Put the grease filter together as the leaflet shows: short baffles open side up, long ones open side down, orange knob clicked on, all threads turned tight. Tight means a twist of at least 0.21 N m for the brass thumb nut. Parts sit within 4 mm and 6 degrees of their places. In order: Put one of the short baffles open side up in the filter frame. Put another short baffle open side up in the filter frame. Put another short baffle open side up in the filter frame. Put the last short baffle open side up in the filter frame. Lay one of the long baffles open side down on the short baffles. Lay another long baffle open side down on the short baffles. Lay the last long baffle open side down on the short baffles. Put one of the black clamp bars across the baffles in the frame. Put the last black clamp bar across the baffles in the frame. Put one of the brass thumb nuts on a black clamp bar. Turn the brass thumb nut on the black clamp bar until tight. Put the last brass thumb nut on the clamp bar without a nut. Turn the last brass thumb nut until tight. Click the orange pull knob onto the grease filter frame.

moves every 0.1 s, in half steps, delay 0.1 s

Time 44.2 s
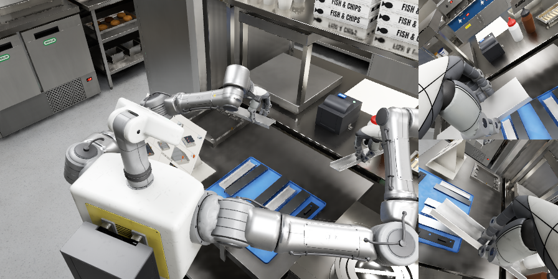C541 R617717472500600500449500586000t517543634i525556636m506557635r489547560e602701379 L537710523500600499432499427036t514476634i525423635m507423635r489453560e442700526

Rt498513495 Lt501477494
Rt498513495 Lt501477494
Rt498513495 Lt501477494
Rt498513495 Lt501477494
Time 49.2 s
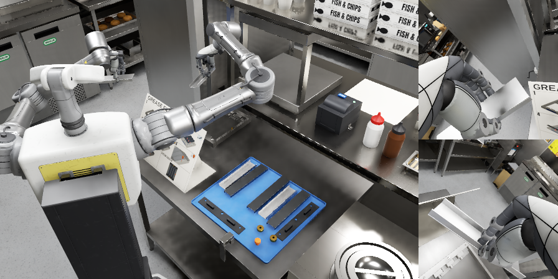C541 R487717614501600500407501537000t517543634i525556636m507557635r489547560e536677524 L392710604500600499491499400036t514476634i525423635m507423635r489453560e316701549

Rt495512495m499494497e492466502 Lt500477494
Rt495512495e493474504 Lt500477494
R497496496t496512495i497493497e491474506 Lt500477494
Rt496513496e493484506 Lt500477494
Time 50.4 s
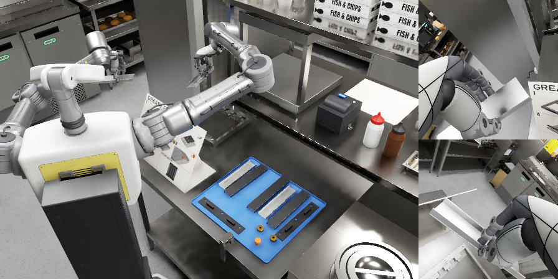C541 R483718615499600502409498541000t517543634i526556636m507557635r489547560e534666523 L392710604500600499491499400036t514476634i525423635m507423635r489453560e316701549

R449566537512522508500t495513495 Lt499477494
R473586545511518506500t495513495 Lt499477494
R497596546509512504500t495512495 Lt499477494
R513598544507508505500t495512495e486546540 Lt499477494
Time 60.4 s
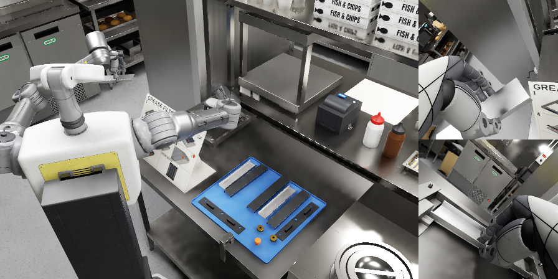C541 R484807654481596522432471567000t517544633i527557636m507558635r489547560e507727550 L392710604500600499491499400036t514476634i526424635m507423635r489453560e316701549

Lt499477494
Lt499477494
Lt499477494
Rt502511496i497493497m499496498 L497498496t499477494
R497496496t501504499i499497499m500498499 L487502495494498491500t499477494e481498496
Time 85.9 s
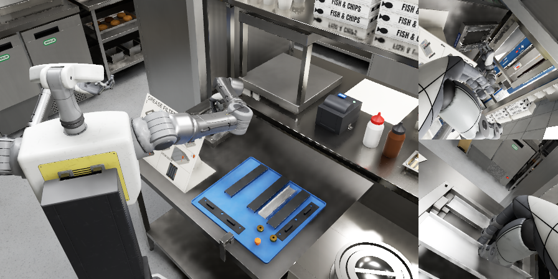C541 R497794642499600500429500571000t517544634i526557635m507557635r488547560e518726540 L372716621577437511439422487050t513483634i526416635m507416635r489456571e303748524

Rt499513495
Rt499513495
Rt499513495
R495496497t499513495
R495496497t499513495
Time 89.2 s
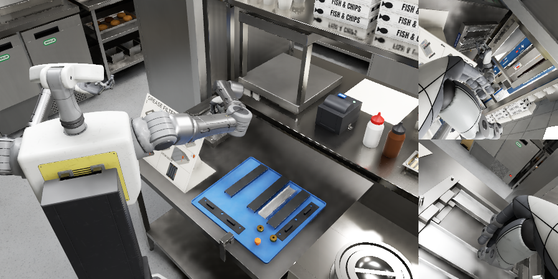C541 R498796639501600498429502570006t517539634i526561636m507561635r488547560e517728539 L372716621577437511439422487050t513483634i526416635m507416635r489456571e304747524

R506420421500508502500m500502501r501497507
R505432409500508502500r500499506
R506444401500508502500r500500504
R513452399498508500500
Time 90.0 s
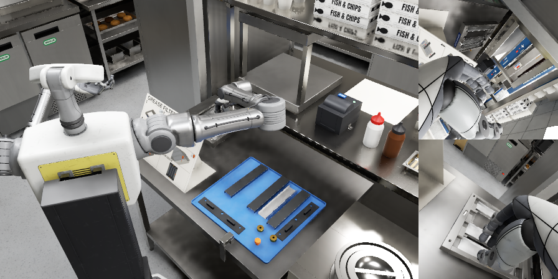C541 R506772601500600499435500576012t516536634i526565636m507564635r489544571e544694505 L372716621577437511439422487050t513483634i526416635m507416635r489456571e304747524

R547484431e494404479
R539488445498496500500e501462467
R541490444e519528433
R559488430500496500500
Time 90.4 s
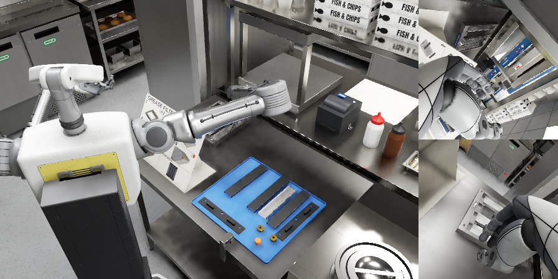C541 R515769587500600499434501575012t516536634i526565635m507564635r489544571e545673497 L371717621577437511439422487050t513483634i526416635m507416635r489456571e304747524

R575488419500494500500
R578490416500492500500e511572406
R577494418500492500500e501576410
R575498419498492500500e493580420
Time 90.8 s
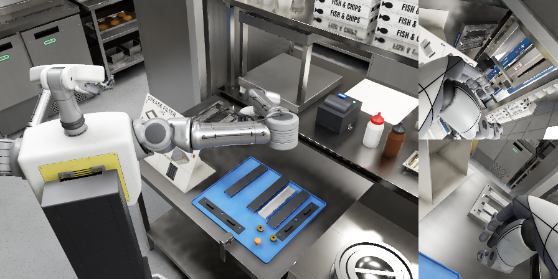C541 R531767570500600500430500572012t516536634i526565635m507564635r489544571e549688474 L372716620577438511439422487050t513483634i526416635m507416635r489456571e304747524

R573502417498492500500e488568431
R568508414498494500500e483564438
R562516407498496498500e481554439
R555522403e477556439
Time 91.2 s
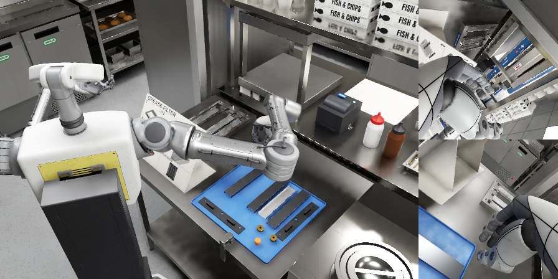C541 R547768553500600500427500568012t516536634i526565635m507564635r489544571e546703456 L372717621577437511439422487050t513483634i526416635m507416635r489456571e304747524

R543528401498498500500e471556439
R526540402500500500500e464560438
R514550401500504500500e460552435
R504556403498506500500e454554438
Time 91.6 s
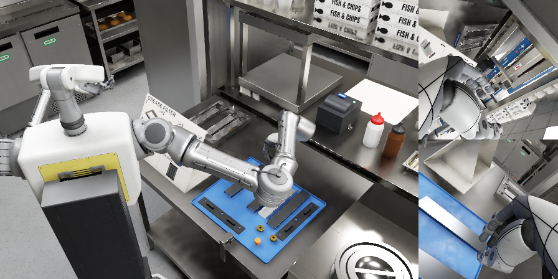C541 R555776531500600500427500568012t516536634i526565635m507564635r489544571e539715441 L372716621577437511439422487050t513483634i526416635m507416635r489456571e304747524

R499558408498506500500e450556445
R500560420e456546456
R503560436500504500500e469528468
R505554456e480520484
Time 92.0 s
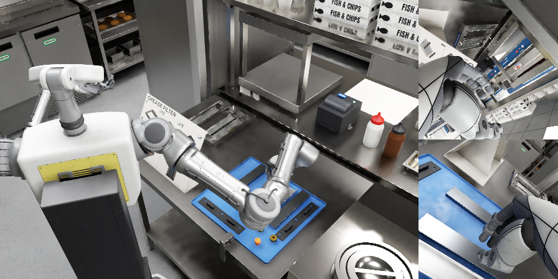C541 R556789513500600500430500571012t516536634i526565635m507564635r489544571e529726428 L372716621577437511439422487050t513483634i526416635m507416635r489456571e304747524

R505542474
R501522487
hold
hold
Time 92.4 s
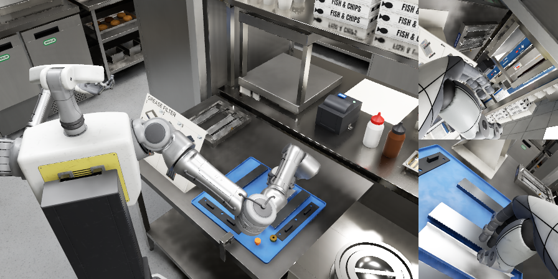C541 R557796508499600500430500572012t516536634i526565636m507564635r489544571e525730426 L372716621577437511439422487050t513483634i526416635m507416635r489456571e304747524

R498500498
R501512496
R503524493500502498500
R501528494
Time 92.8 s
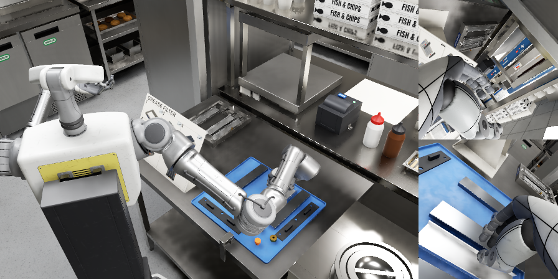C541 R557798508500600500430500572012t516536634i526565636m507564635r489544571e525730426 L372716621577437511439422487050t513483634i526416635m507416635r489456571e304747524

R497528496
R498522498
R498514500
R493506504
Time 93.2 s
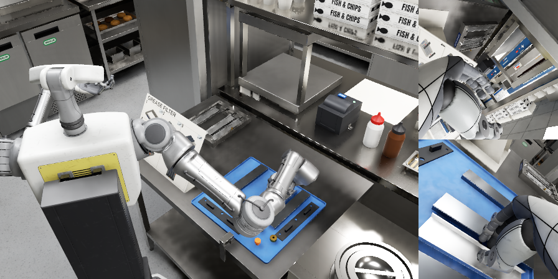C541 R557804508500600500431501572012t516536634i526565635m507564635r489544571e524733427 L372716621577437511439422487050t513483634i526416635m507416635r489456571e304747524

R488504509
R489502506
R496504501m500502500
R500506498
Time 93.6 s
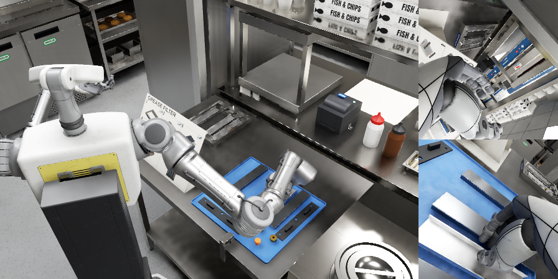C541 R556805509500600499431501572011t516536634i525563635m507563635r489544571e524734427 L372716621577437511439422487050t513483634i526416635m507416635r489456571e304747524

R501506496m500502501
R503504495m500503502
R503504495i500503501
Ri500501500m500504502
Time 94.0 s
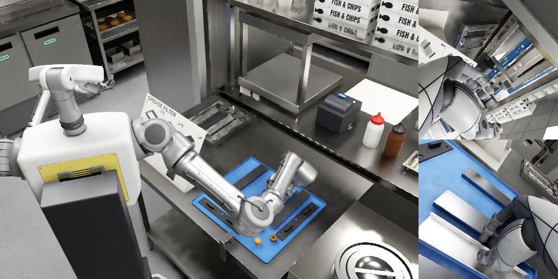C541 R557806509500600500431500572011t516536634i526564635m507563634r489544571e524735428 L372716621577437511439422487050t513483634i526416635m507416635r489456571e304747524

R499502496
Rm500504502
Rm500505502
R498502498i500499500m500501501
R498504498t501504500i500495500m500497501
hold
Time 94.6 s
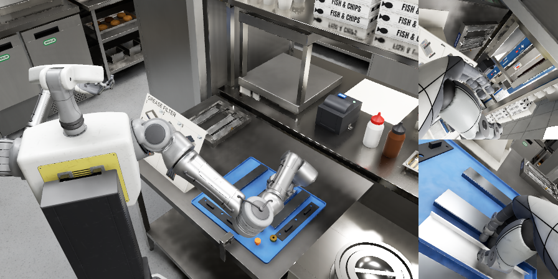C541 R557806508500600500431500572011t516536634i525564635m507562635r489544571e524735428 L372716621577437511439422487050t513483634i526416635m507416635r489456571e304747524

Ri500495500m500497501
Rt500503500i500495500m500503500
Rt500503500i500495500
Ri500496500
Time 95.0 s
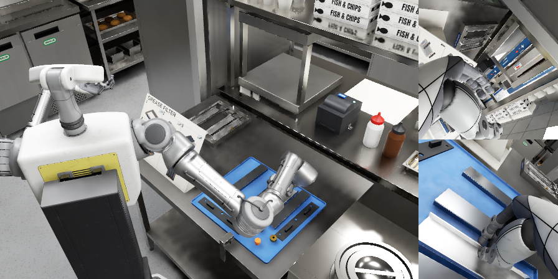C541 R557807508500600500431501572002t517541634i526558636m506559634r489544571e524735428 L372716621577437511439422487050t513483634i526416635m507416635r489456571e304747524

Rt500501500i500499500m500500501
Rt500506498i499497498m500496499r500500499
Rt501511496i498494497m500493498r500500497
Rt501513495i498493497
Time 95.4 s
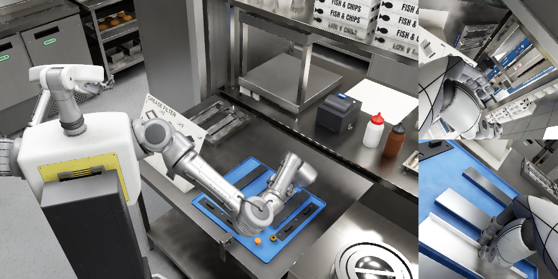C541 R557807508500600499431501572000t517542634i526557636m507558634r489544571e524735428 L372716621577437511439422487050t513483634i526416635m507416635r489456571e304747524

Rt501512495i498492497r500500497
R498492498t501512496r500500497
R496466503t501511496r500500497
R494438509500498500500t501511496r500500497
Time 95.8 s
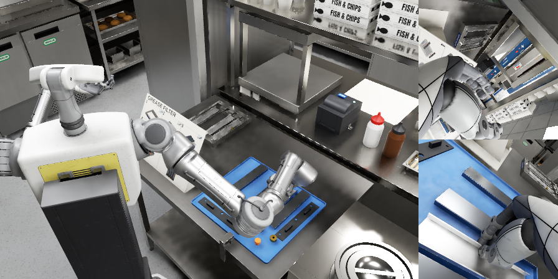C541 R557806509500600499431501572000t517543633i526556635m507558634r489544567e524735428 L372716621577437511439422487050t513483634i526416635m507416635r489456571e304747524

R484422530t501512496r500501497
R474422552t501512496r500501497
R463440575t501512496r500501497
R455462589t501512496m499496498
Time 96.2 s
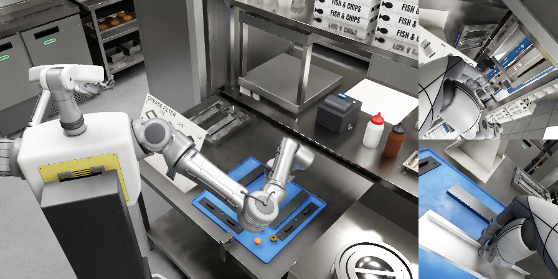C541 R553790517501600499430501572000t517543634i526556635m507558634r489545563e527729428 L372716621577437511439422487050t513483634i526416635m507416635r489456571e304747524

R455478595t501512496r500501498
R455486597t500512496
R453490596t500512496r500501499
R453488596502498500500t500512496
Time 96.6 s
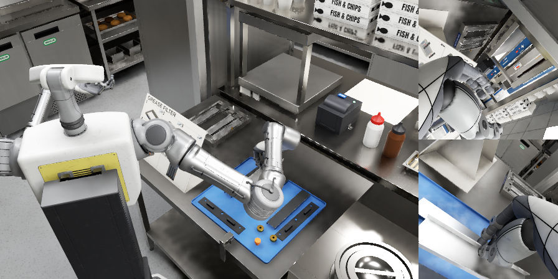C541 R543786539500600499430501572000t517543634i526556635m506558634r489546560e533730440 L372716621577437511439422487050t513483634i526416635m507416635r489456571e304747524

R453488598t500512496
R455488597t500512496
R457488597t500512496
R459486598t500512496
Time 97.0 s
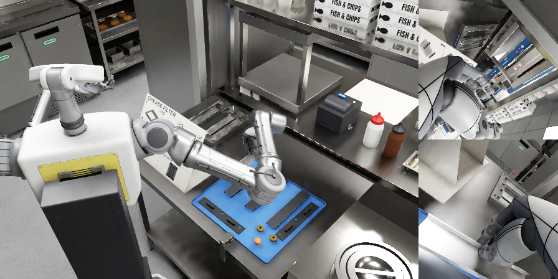C541 R533784561501600499430501571000t517543634i526556635m506558634r489546560e537733458 L372716621577437511439422487050t513483634i526416635m507416635r489456571e304747524

R459486598t500512496
R459488598t500512496
R460490600t500512496
R460490600t500512496
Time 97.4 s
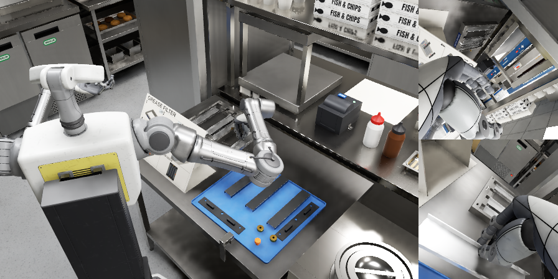C541 R525782583500600499430501571000t517543634i526556635m506558634r489546560e539734478 L372716621577437511439422487050t513483634i526416635m507416635r489456571e304747524

R460492600t500512496
R459494598502498502500t500511495
R461494598t500511495
R461494598t500511496
